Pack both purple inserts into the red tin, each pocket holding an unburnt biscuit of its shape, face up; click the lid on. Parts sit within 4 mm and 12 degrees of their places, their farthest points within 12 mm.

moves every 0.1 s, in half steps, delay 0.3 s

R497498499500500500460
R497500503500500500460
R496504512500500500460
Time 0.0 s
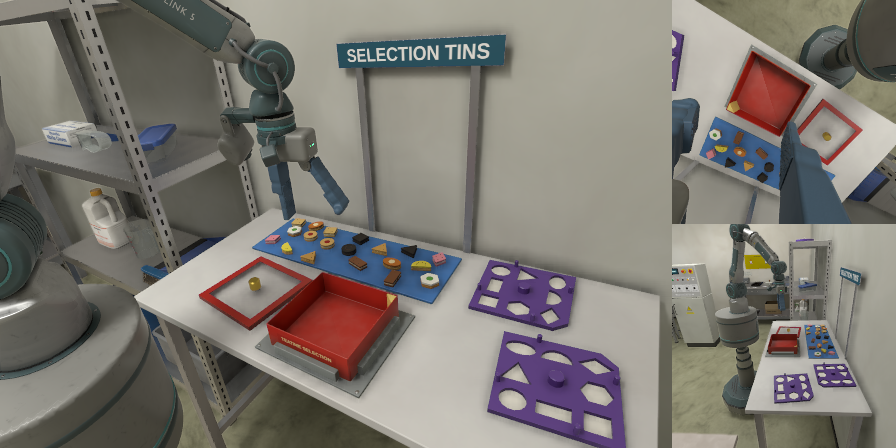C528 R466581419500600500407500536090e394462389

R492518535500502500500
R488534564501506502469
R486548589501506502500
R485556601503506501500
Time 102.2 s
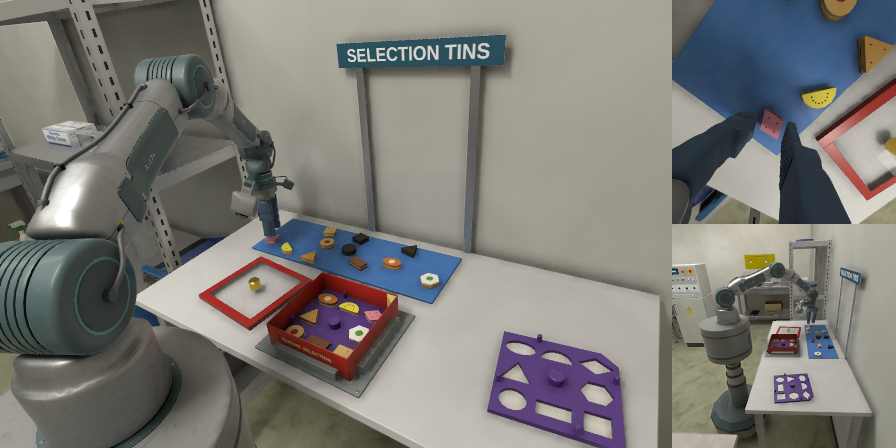C528 R433640508499599489489489401035e423523436

R500512498
R500504498
hold
R501498496500502500490
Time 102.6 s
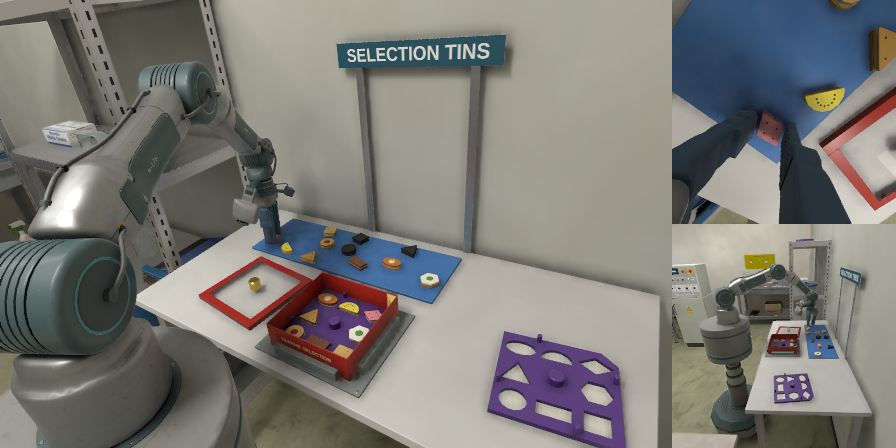C528 R432645508499599489489489401035e423526437

hold
hold
hold
hold
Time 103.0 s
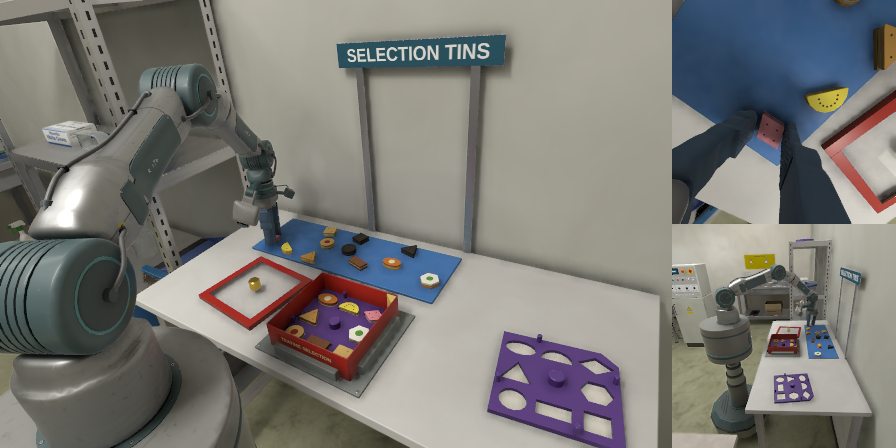C528 R432646508499599489488489401035e423526437

hold
R500488498502500500497
R502478498
R507466493
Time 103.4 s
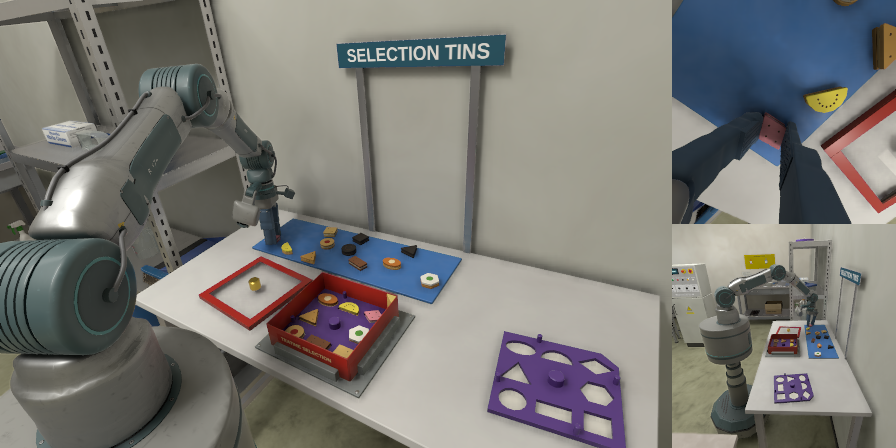C528 R432646508499599489488489401028e423527437

R516462485500502500500
R537468468500506500500
R560480449500510500500
R576490437498514500500
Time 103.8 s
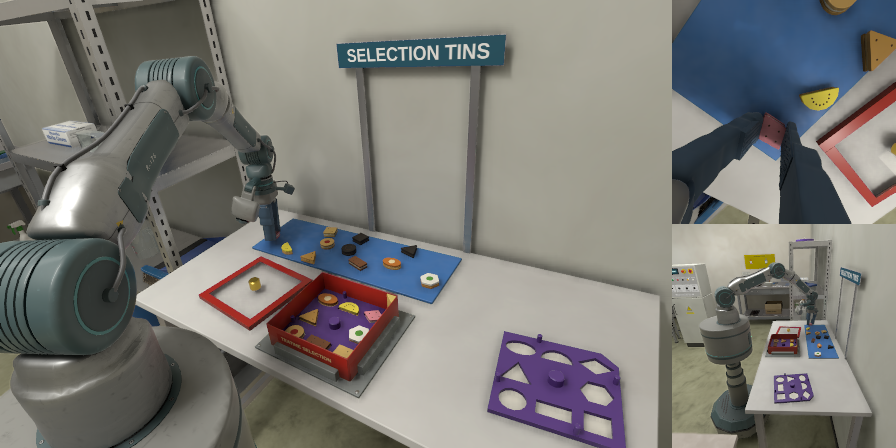C528 R433641507499600490488490401028e423523436

R582494432498514500500
R584498429500514500500
R582498429500516500500
R582496430500516500500
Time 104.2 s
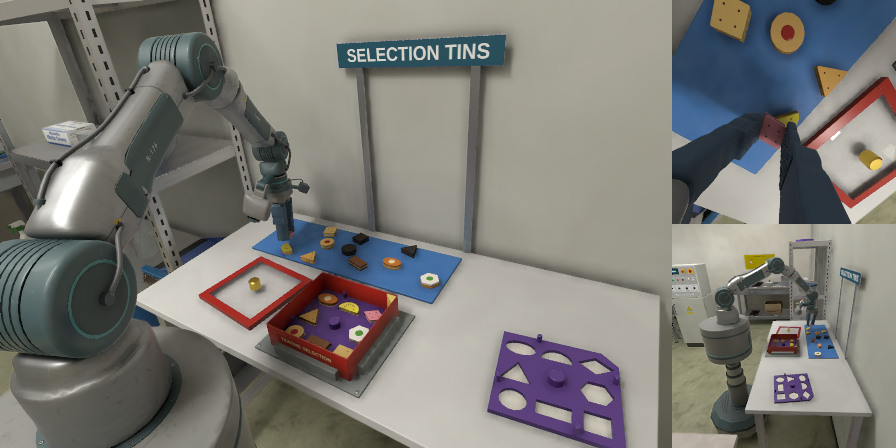C528 R446638496498599490480489403028e430515431

R583496431500514500500
R583498430497514499500
R583498431497514499500
R582498431499514498500
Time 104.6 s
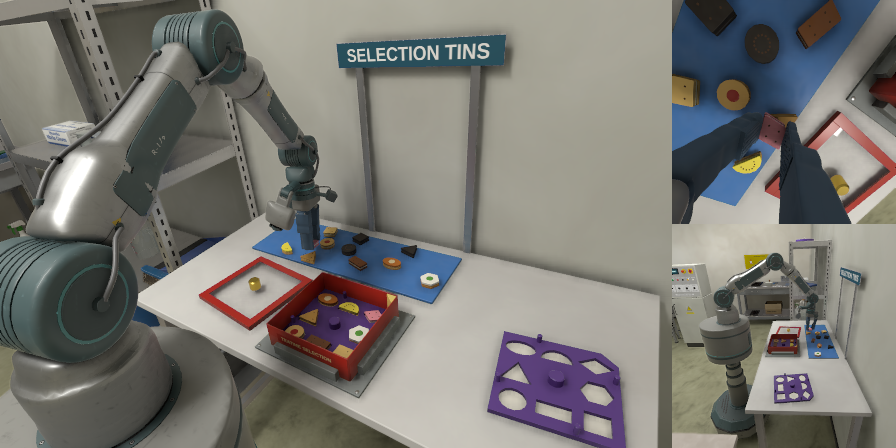C528 R464638481496599491469490405028e441508425

R582496430500514500500
R581496429500514500500
R581498431499514498500
R580498430499516498500
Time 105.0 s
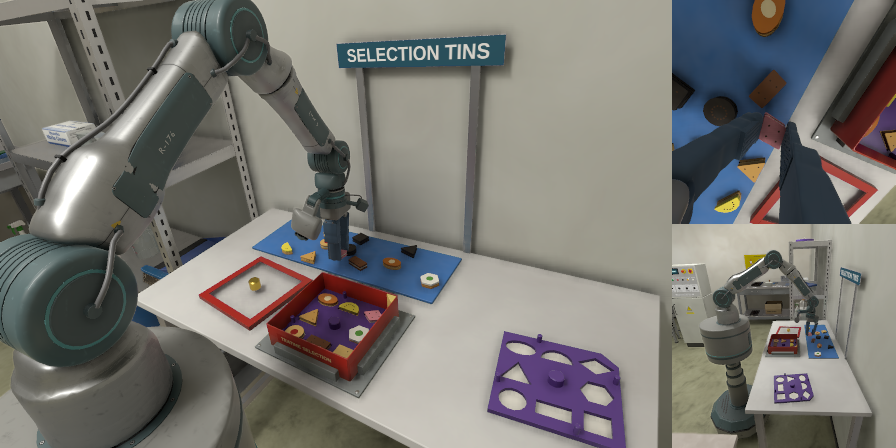C528 R482638467495599491459490409028e452504417

R580496432499516498500
R582496431499514498500
R581498431499514498500
R580498430499514498500
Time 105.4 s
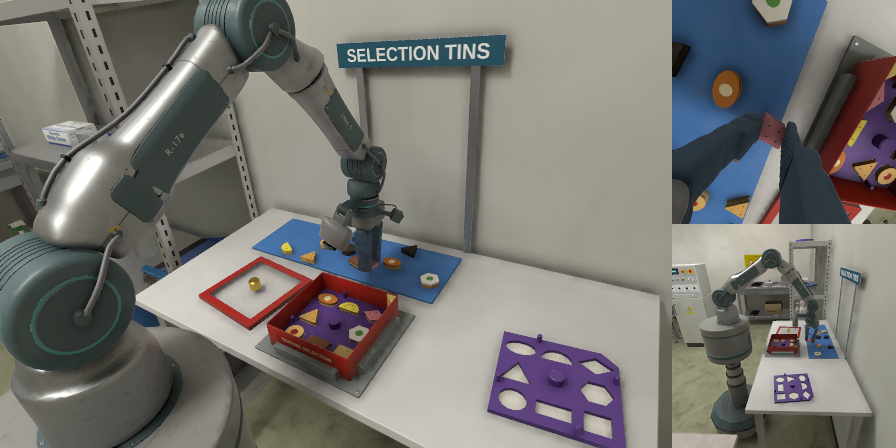C528 R498638453494599491450490414028e463502409

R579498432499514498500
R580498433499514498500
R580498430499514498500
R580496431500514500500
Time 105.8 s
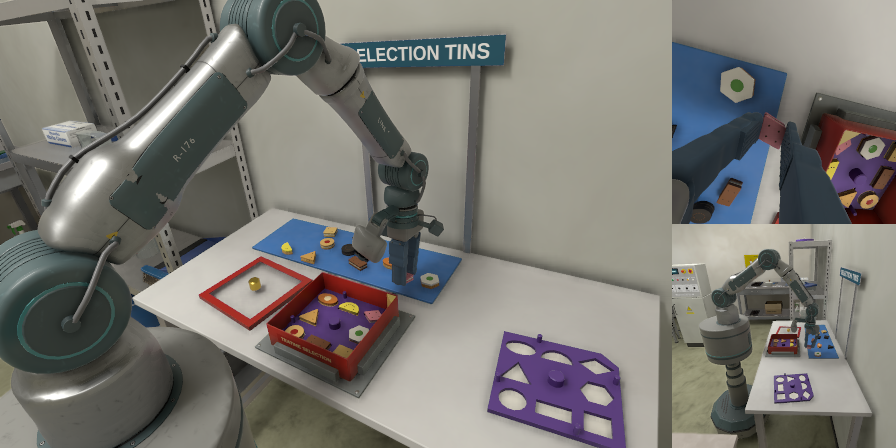C528 R516638438493599492441489420028e473503400

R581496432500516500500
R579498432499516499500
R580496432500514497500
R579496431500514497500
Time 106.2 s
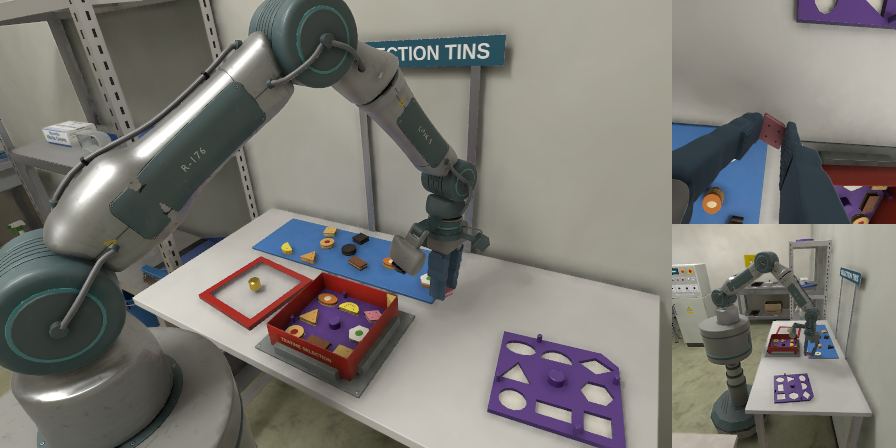C528 R536638422492599493432489428028e483506391

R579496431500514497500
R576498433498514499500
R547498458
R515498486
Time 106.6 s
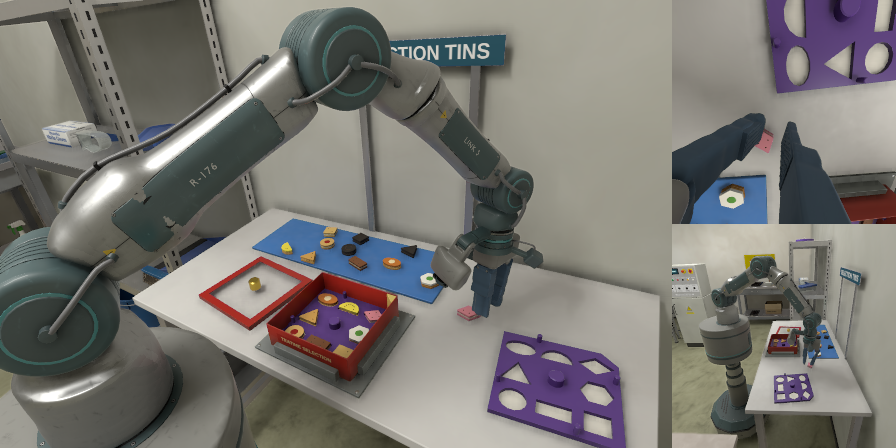C528 R554638407492599493424489436025e492511382

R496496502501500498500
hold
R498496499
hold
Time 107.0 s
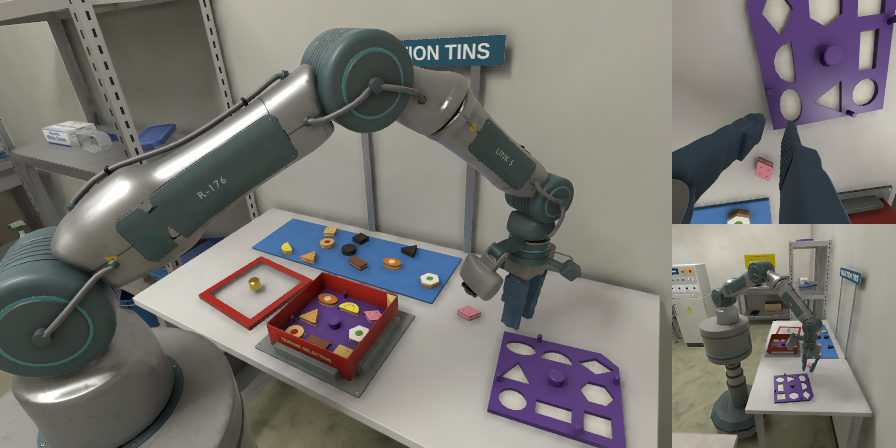C528 R563638400491599493421489440025e497516376

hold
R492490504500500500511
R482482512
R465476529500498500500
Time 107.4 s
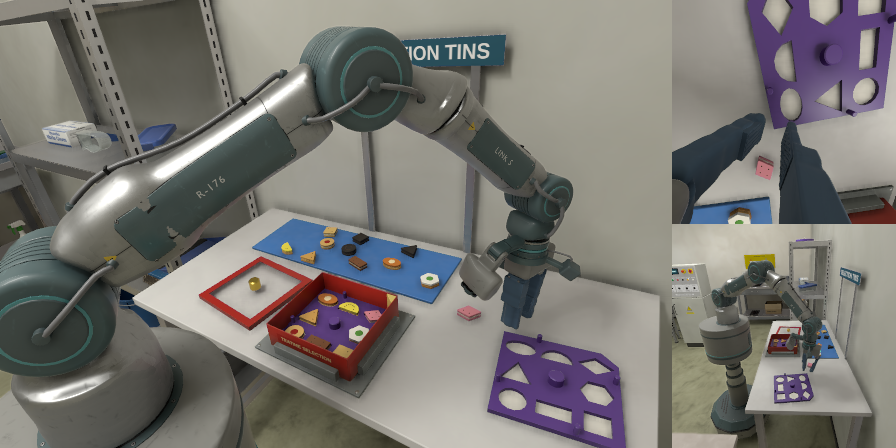C528 R563638400491599494421489440025e497516376

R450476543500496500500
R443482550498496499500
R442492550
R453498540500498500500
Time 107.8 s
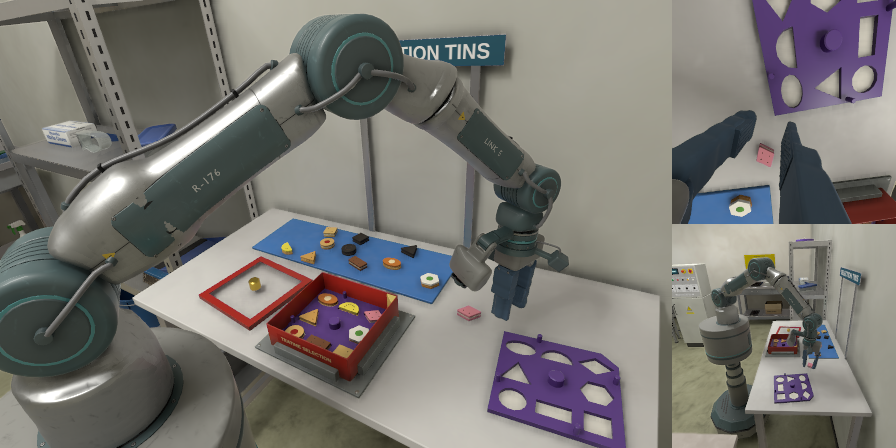C528 R558635405491599494422489439036e495513378

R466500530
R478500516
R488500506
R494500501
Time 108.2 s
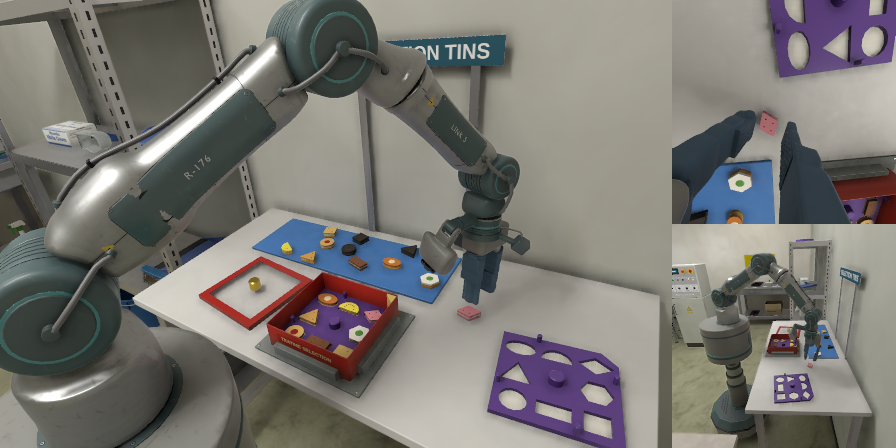C528 R548633414492599493423489438036e489508384

hold
hold
R498496499
hold
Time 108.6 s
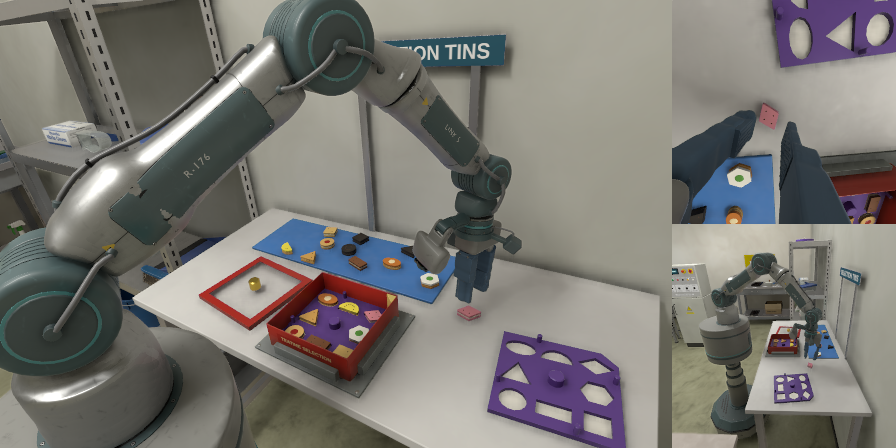C528 R545634416492599493423489437036e488507385

hold
hold
hold
R496496499
R494496501
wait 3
R498500499500498500500
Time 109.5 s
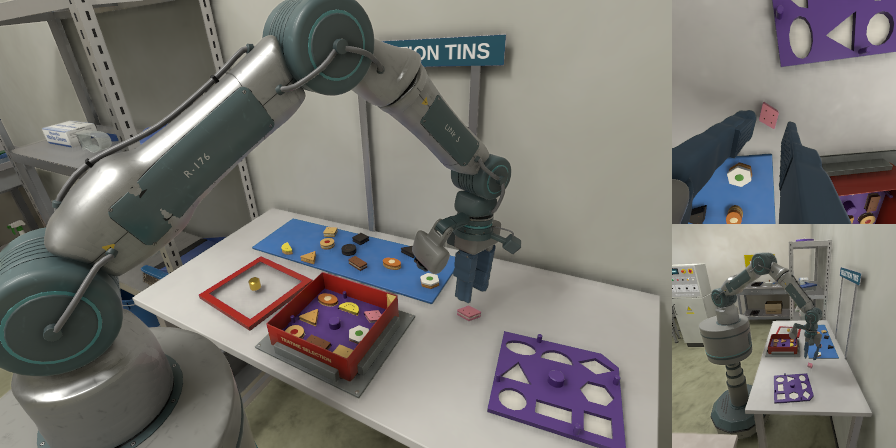C528 R545634416492599493423489437036e488507385

R498502499500496500500
R498506499
R500510500501496498500
R500520500
R498528499500498500500
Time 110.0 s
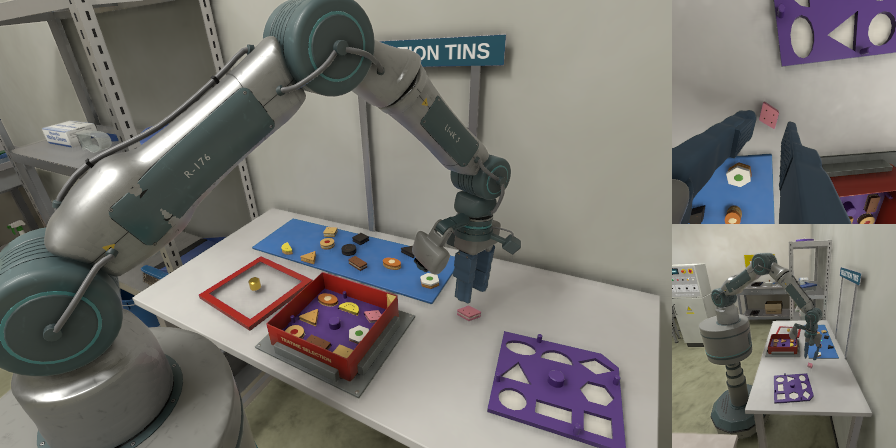C528 R545635416492599493424489436036e488508386

R497536500500498500500
R497536500
R497532497
R498524499
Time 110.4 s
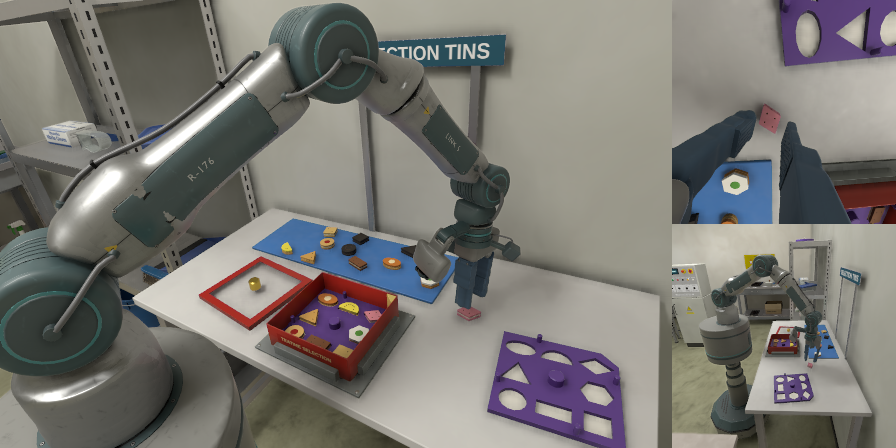C528 R545639416492599493425489435036e489511386

R498516499
R497506500
hold
hold
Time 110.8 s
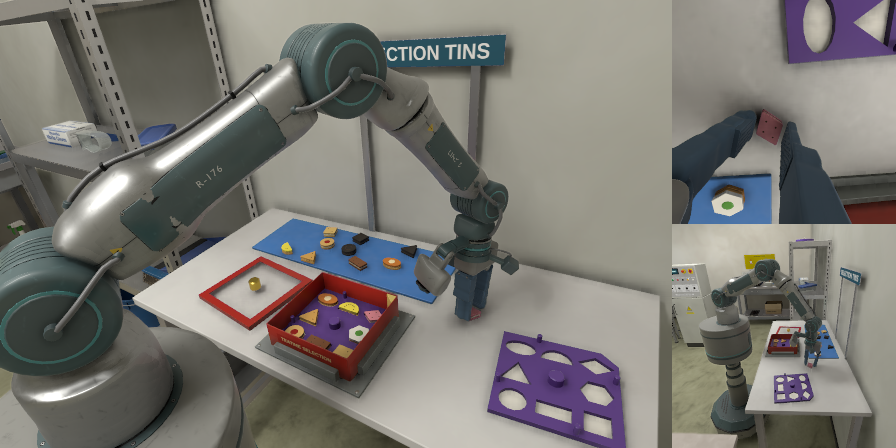C528 R545646416492599493425489434036e491516388

R498498499500500500489
hold
hold
R497496497
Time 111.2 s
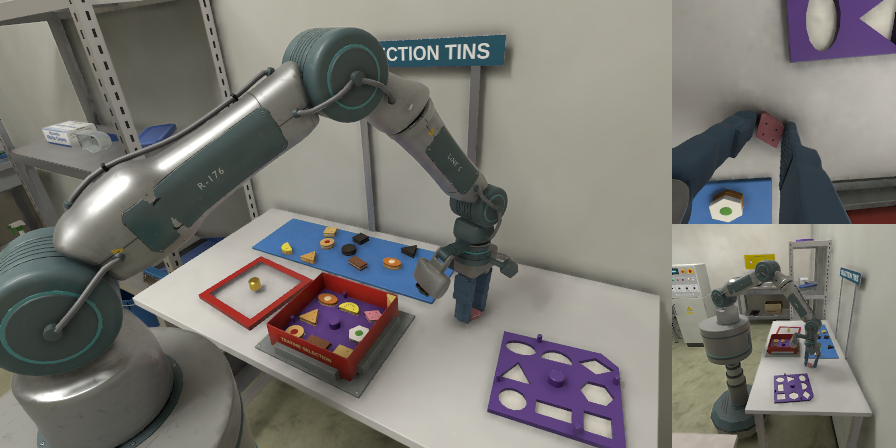C528 R545648417492599493425490434036e492516388

hold
hold
hold
R497488500
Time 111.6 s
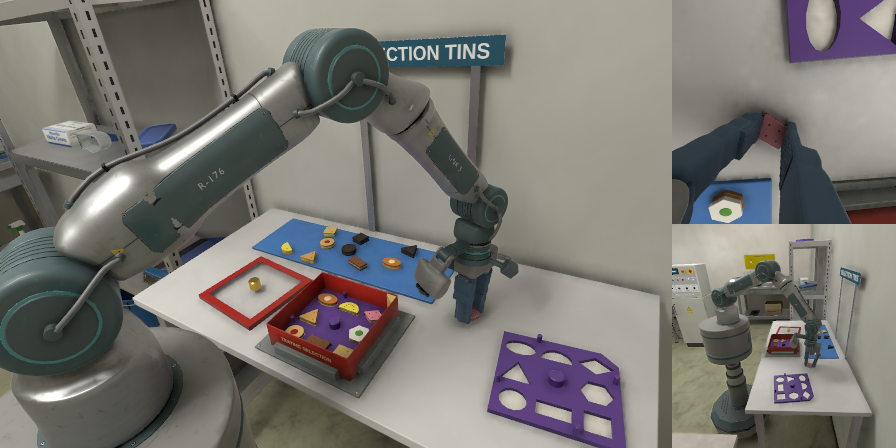C528 R545648417492599493425489434028e492517388

R498476499
R502462494
R511454486500502500500
R531460471500506500500
R549474455500508500500
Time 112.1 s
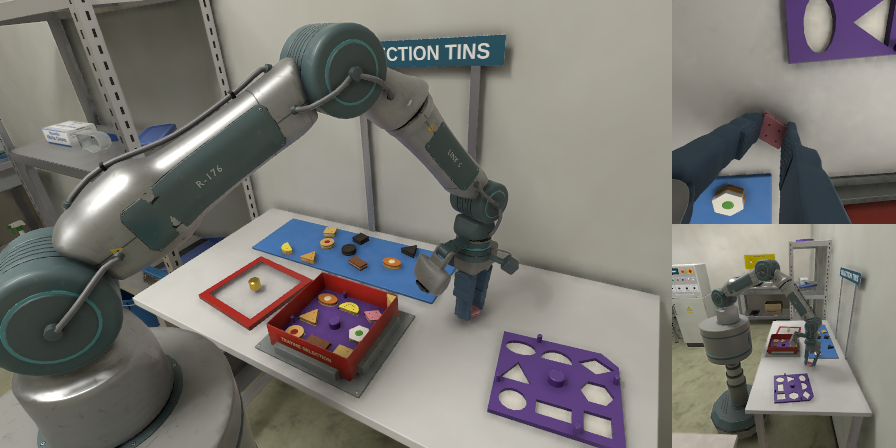C528 R546645416492599493425490434028e491515388

R564488441500510500500
R568494436500510500500
R570496434500510500500
R569496436499512497500
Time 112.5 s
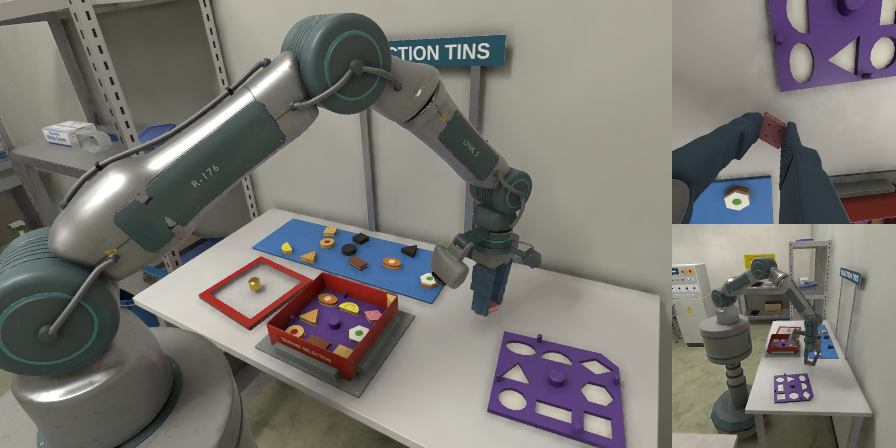C528 R554639409491599494423489438028e492513383

R569498435499512497500
R570498438499510497500
R568498438500510500500
R561498443500510500500
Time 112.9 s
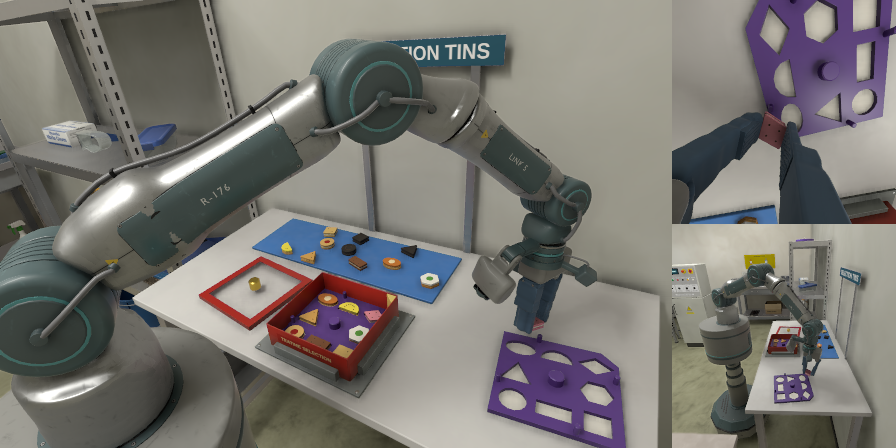C528 R569638395491599494418489444028e500520374

R548502454499508497500
R536504465499506497500
R521504477
R511504487
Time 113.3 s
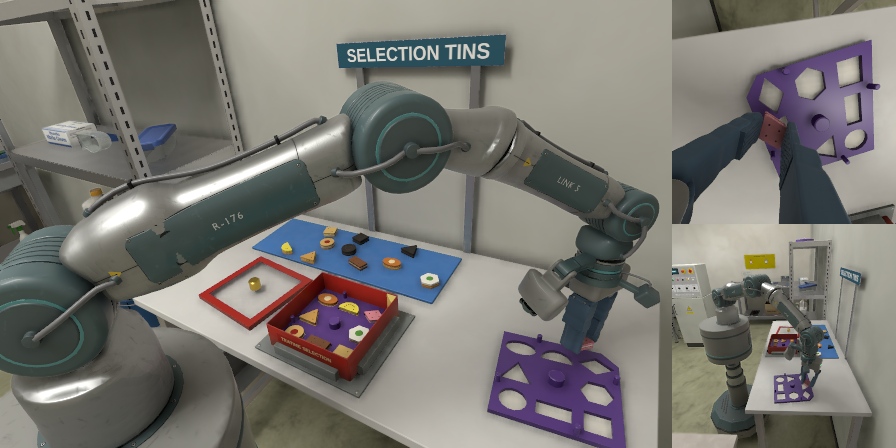C528 R584639382490599495414489451028e506531366

R503502495
hold
R496500498
hold
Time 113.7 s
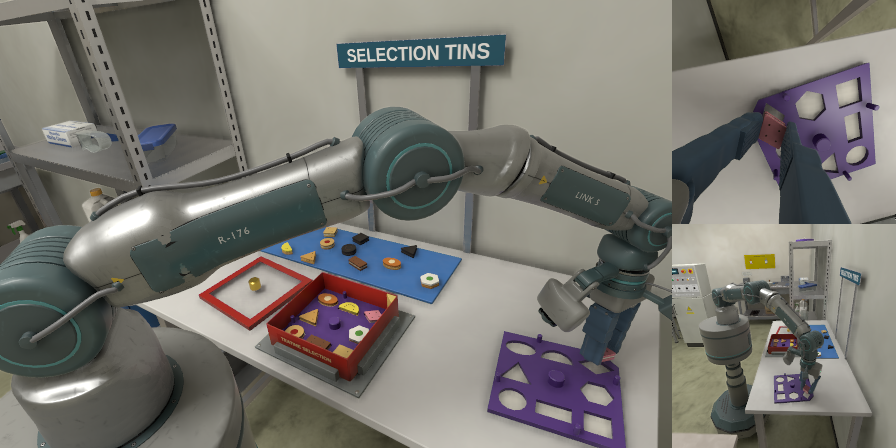C528 R589640378491599495413489452028e509538363

hold
hold
R498502499500502500500
R498508499500504500500
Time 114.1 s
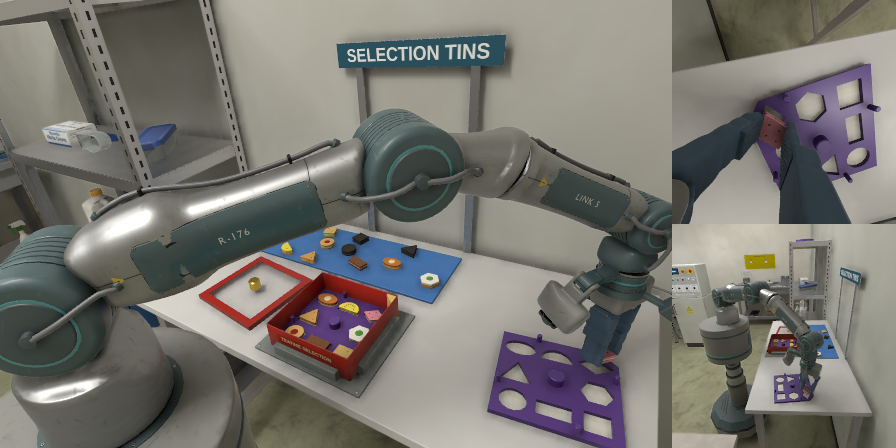C528 R589641378491599495413489452028e509538363

R496514498
R496514498
R496514498
R496510498
R496506498
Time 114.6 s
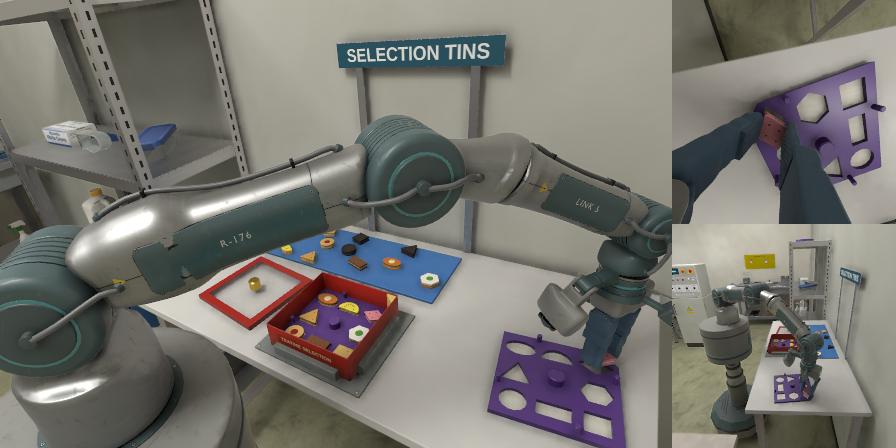C528 R589643378490599495412489454028e509540363

R498502499
hold
hold
hold
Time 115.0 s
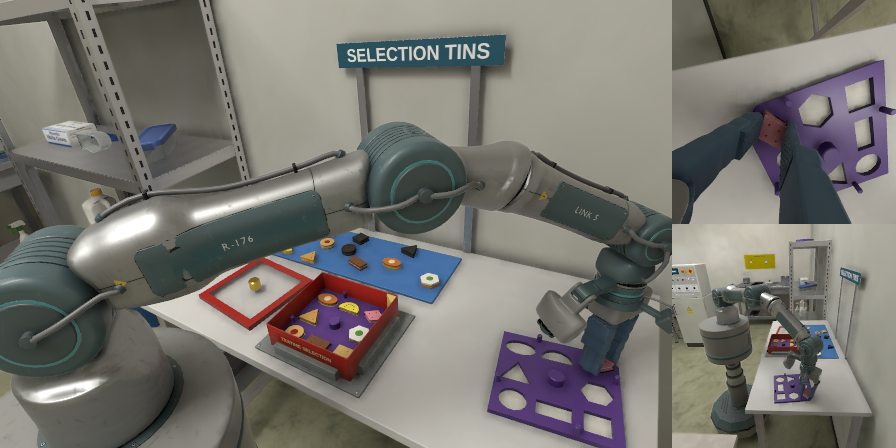C528 R589646378490599495412489454028e510542363

hold
R496496498501502498510
R496496498501502498503
R496494498500500500500
R496488498
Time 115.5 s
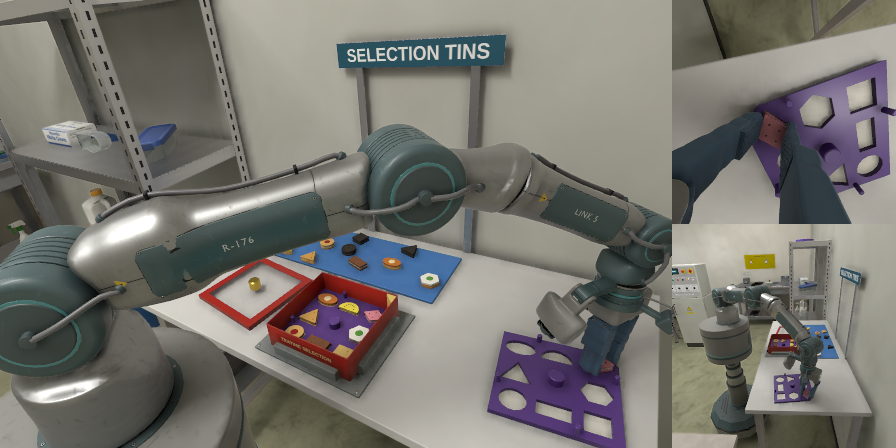C528 R589646378490599495412489454028e510543363

R496478500
R496462500
R492454503
R480460515
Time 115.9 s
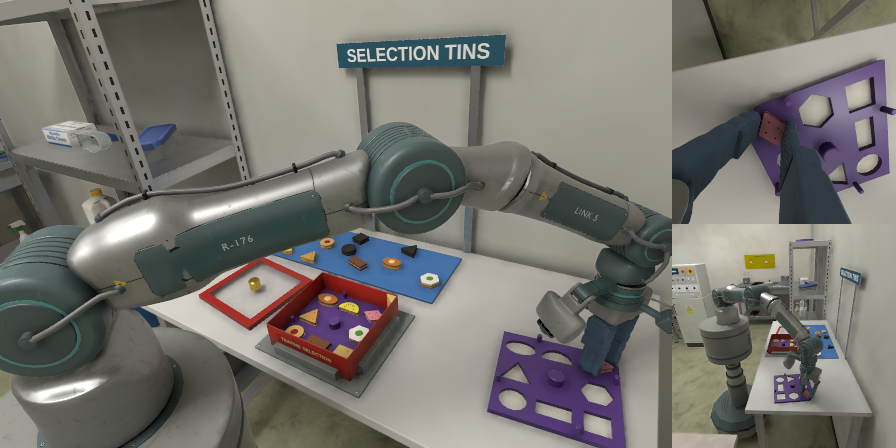C528 R589646378491599495412489454031e510542363

R463474531500500500513
R445486552
R432492565500498500500
R423496570
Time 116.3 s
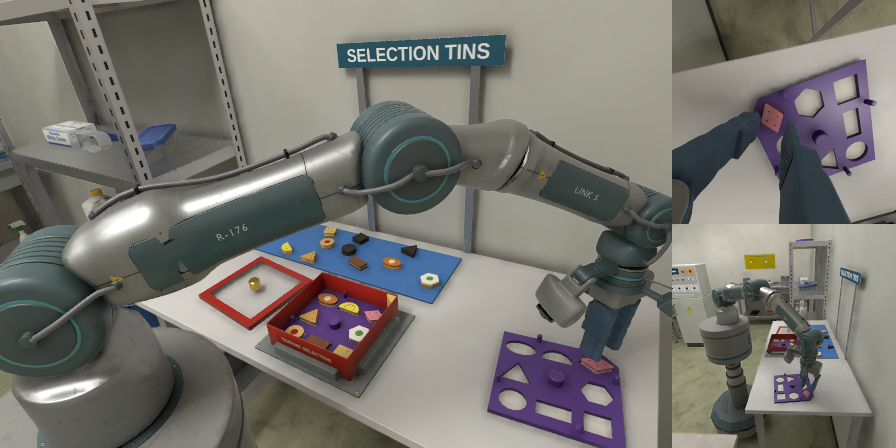C528 R588638379491599495412490454031e508535364

R422496571
R421496573
R423496574
R423496572500498500500
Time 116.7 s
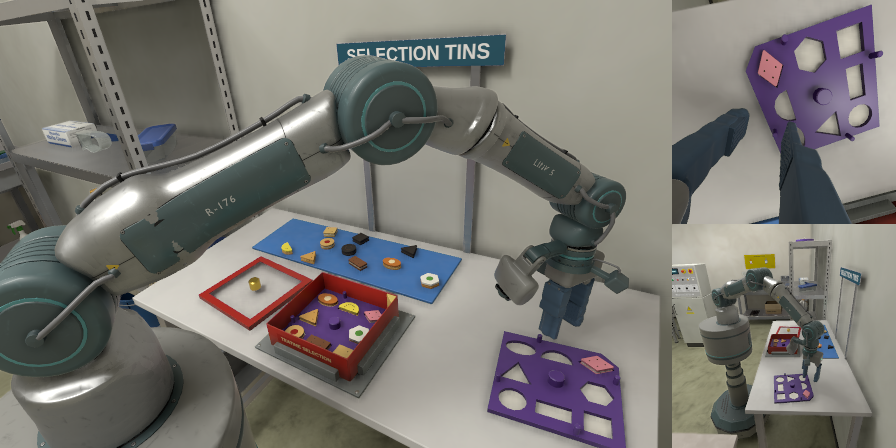C528 R574637393491599495412490454044e502523371

R422496571
R423496572
R422496573503500499500
R422498573
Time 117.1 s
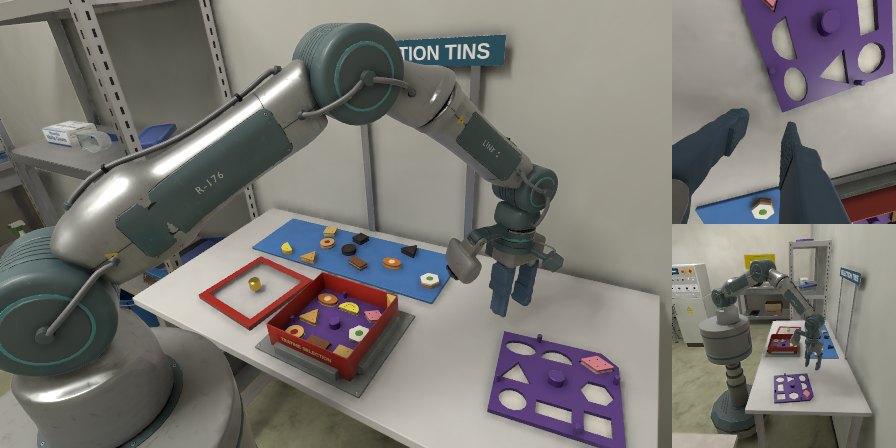C528 R558637409492600495412490453044e494514381

R422496573
R424496572
R424498572502498501500
R423496571
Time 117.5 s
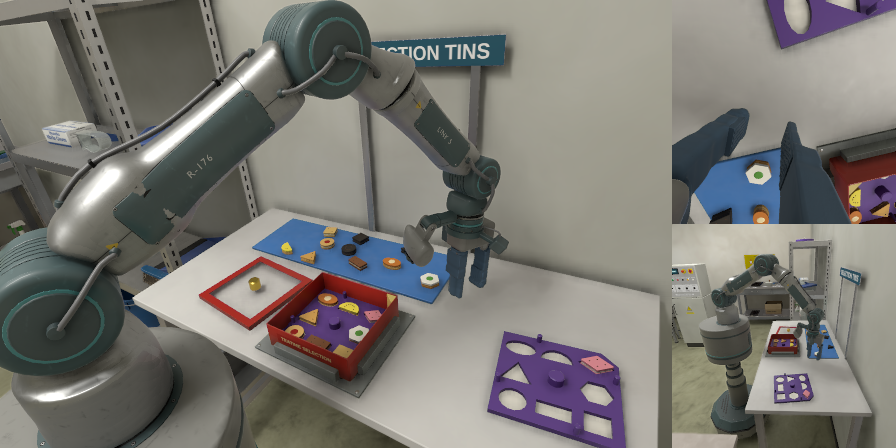C528 R541636425493600495412491453044e486509390

R421496572500498500500
R423496573
R423498573
R422498573
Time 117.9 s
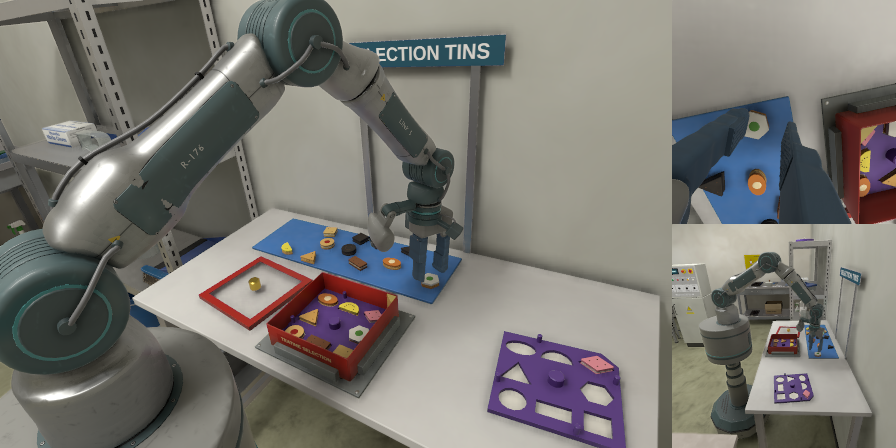C528 R525636441493600496413491452044e477506399

R422498573502498501500
R422496573
R424496573
R424498573
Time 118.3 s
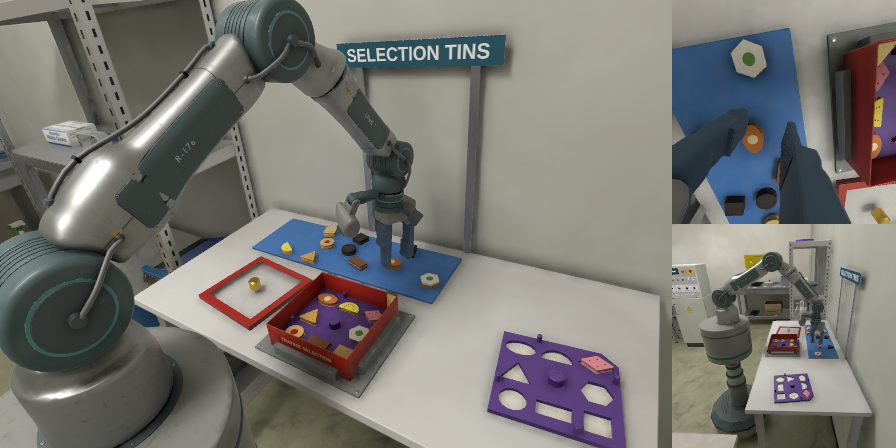C528 R509636457493600495413491452044e468506408

R424500573
R423502570503498499500
R425504569
R429504564
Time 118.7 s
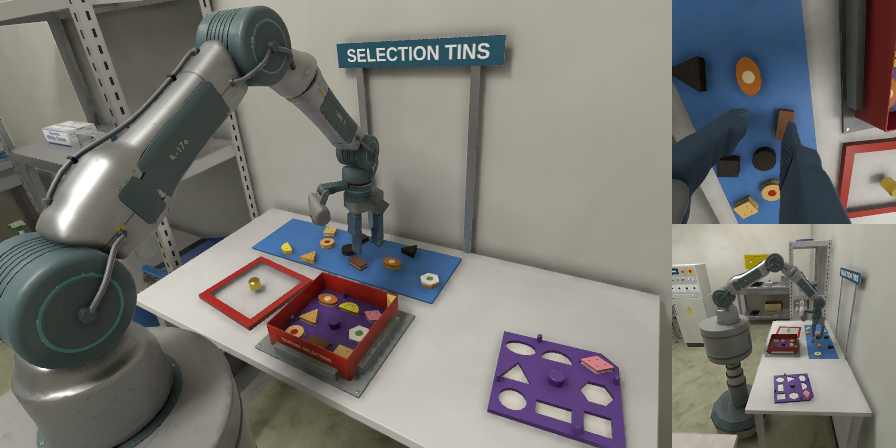C528 R493636474493600495413492451044e459509417

R437506557
R450504546
R465502531
R480500516
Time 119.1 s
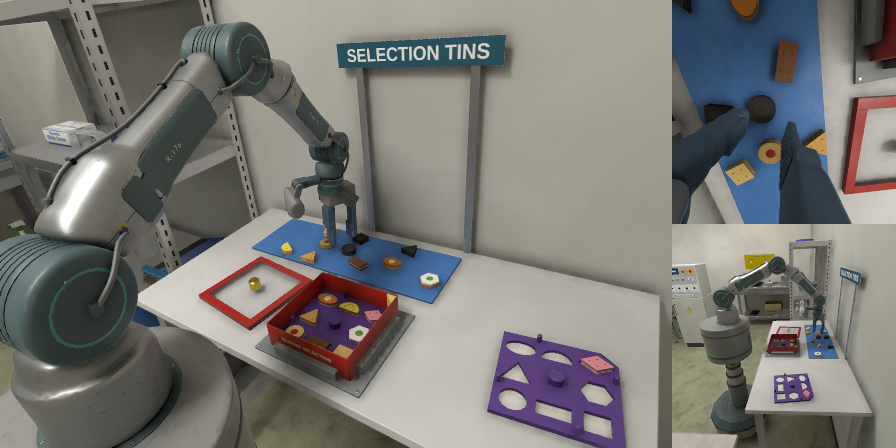C528 R477638489494600496414492450044e449513424

R492498507
hold
hold
R499498497
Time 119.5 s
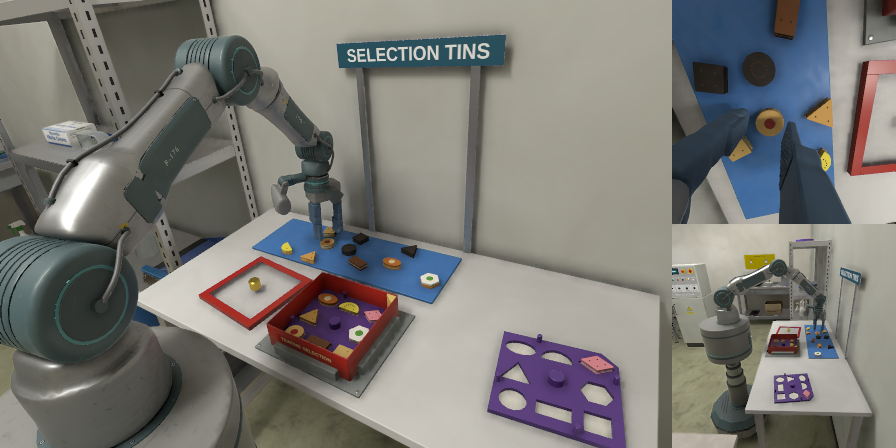C528 R469639497494600496414492450044e445517428

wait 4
R501498498
hold
hold
hold
R498506495498498499500
R497514494
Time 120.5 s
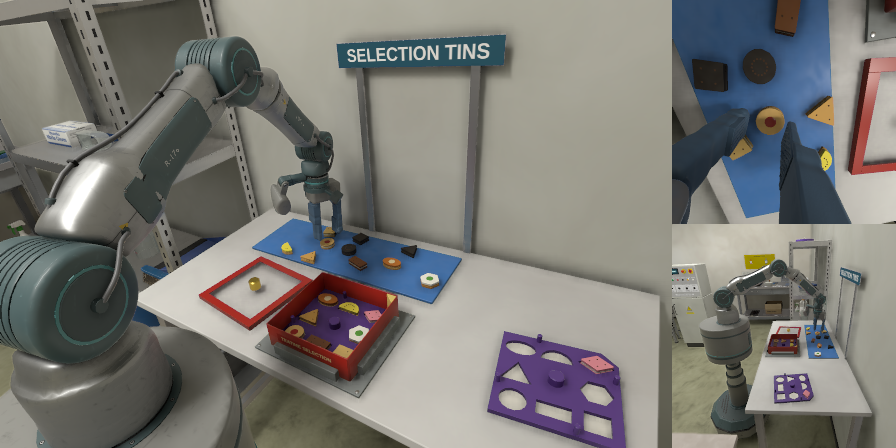C528 R469639497493600496414492450044e445517428

R496522495
R497524496
R497522496
R499514497
R499506497
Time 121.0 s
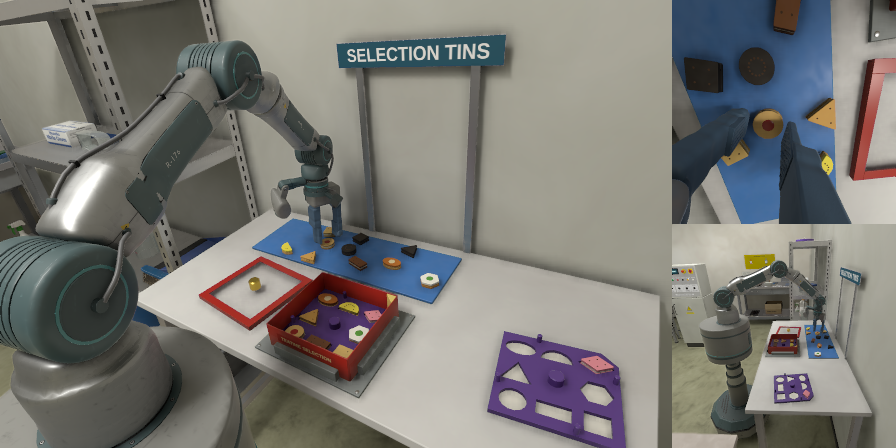C528 R469642497494600495414492449044e445519429

hold
hold
R500496500500500500492
hold
